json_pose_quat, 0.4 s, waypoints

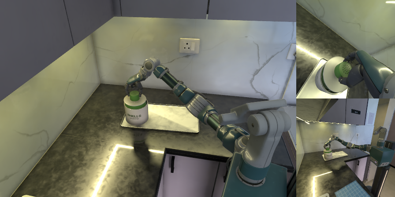R 700 -403 185, 1 -1 -100, 98 21 1, 48, tips 15 14 124, 24 77 125, 6 78 125, -10 43 56, -22 41 51. Base. Camera 111 494 884, 40 -72 -56, -88 -47 -3
{"arm": {"position": [0.700, -0.403, 0.185], "rotation": [0.005, 0.627, 0.779, 0.000], "gripper": 0.048, "thumb": [0.015, 0.014, 0.124], "index": [0.024, 0.077, 0.125], "middle": [0.006, 0.078, 0.125], "ring": [-0.010, 0.043, 0.056], "little": [-0.022, 0.041, 0.051]}, "base": [0.000, 0.000, 0.000]}

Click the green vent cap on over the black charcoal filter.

{"arm": {"position": [0.700, -0.403, 0.184], "rotation": [0.006, 0.628, 0.778, 0.002], "gripper": 0.050, "thumb": [0.015, 0.013, 0.124], "index": [0.024, 0.078, 0.125], "middle": [0.006, 0.080, 0.125], "little": [-0.021, 0.041, 0.051]}}
